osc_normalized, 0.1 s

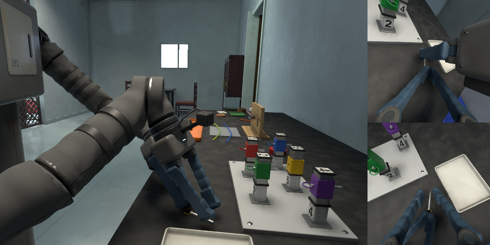R 513 -323 851, 43 -33 -84, -61 -79 0, 24. L 476 -281 844, 22 -83 -52, -77 -47 43, 0. Camera 359 -707 1103, 25 95 -20, 97 -25 2

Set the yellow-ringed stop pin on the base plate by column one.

[0.020, 0.013, -0.017, 0.000, 0.000, 0.000, 0.68, 0.000, 0.000, 0.000, 0.000, 0.000, 0.000, 0.98]
